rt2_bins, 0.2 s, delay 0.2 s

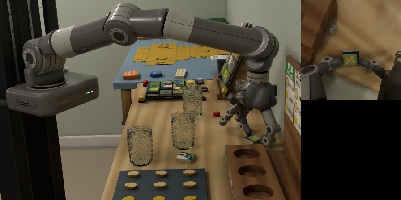R 789 123 10, -5 2 -100, -89 46 5, 48, tips 0 -37 158, 30 125 157, 0 34 160, -30 125 157. Base. Camera 1367 -1140 563, -58 76 -30, 81 59 -6

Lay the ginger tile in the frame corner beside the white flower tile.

0 128 128 128 128 128 128 191 128 130 128 128 128 128 128 126 128 128 128 128 128 128 128
